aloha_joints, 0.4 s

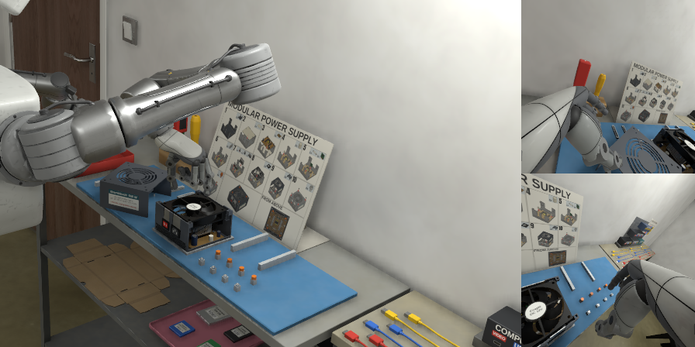R joints 102 37 -94 113 -100 102 -23, 499 -89 208, 9 2 -100, 48 -88 2, 41, tips 12 13 134, 17 93 135, 6 47 81, -11 43 72. L joints 18 78 -29 106 125 -23 11, 604 353 153, 6 -84 -54, -100 -2 -8, 53, tips 11 -4 134, 17 -98 136, 7 -47 80, -11 -43 71. Torso joints 781. Base. Camera -435 -1270 922, 64 65 -41, 74 -67 9
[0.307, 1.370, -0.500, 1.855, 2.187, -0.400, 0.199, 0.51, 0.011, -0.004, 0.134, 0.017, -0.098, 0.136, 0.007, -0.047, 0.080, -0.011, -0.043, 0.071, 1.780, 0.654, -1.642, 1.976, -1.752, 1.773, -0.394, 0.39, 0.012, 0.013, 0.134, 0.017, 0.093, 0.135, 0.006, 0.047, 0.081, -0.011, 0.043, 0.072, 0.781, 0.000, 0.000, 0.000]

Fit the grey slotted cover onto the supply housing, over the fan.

[0.427, 1.300, -0.513, 1.774, 2.120, -0.631, 0.076, 0.50, 0.011, -0.004, 0.134, 0.017, -0.098, 0.136, 0.007, -0.048, 0.080, -0.011, -0.043, 0.072, 1.780, 0.391, -1.614, 1.803, -1.763, 1.799, -0.276, 0.19, 0.015, 0.027, 0.134, 0.016, 0.075, 0.135, 0.006, 0.047, 0.081, -0.011, 0.043, 0.072, 0.781, 0.000, 0.000, 0.001]
